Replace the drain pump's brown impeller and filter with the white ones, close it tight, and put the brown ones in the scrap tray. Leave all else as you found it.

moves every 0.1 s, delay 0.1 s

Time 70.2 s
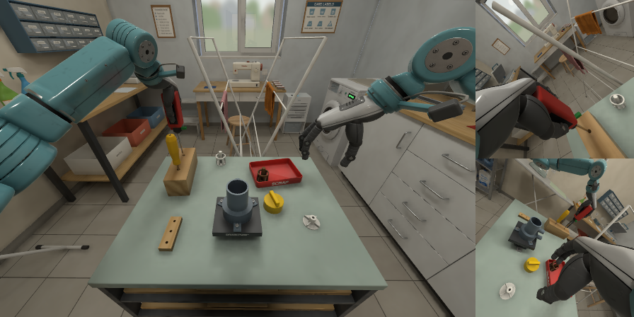C535 R549554329500600500410500543065t515507625i524588626m507587625e617530271 L449549382500600506506506400036t514481624i524430626m507429625e418531297 E500535

hold
hold
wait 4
R478501495 L501503500500499500500
R456502491 L501508500500498500500e497502499
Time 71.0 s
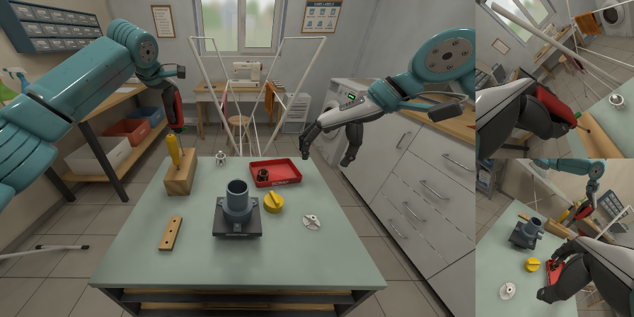C535 R548554329500600500410500543065t515507625i524588626m506587625e617530271 L449549381500600505506505400036t514481624i524430626m507429625e418531297 E500535

R446503490 L499515500e494506499
R447503490 L499519500e492510498
R447502489 L501526499
R447502489 L500529500
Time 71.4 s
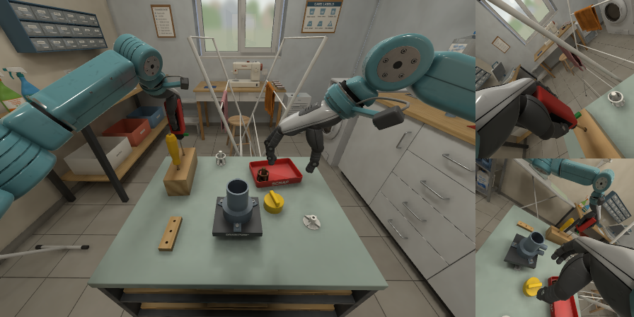C535 R526555324501600499410501543065t515507625i524588626m506587625e608527279 L450556381499600506508506400036t514481624i524430626m507429625e416534296 E500535

R447503489e467490520 L500526500
R450505489e468490517 L500519500t502480496i498510498m499510497
R460512491e475496513 L500509499t500493499i499503499m500503499
R473520494 Lt500501500i500499500m500499500
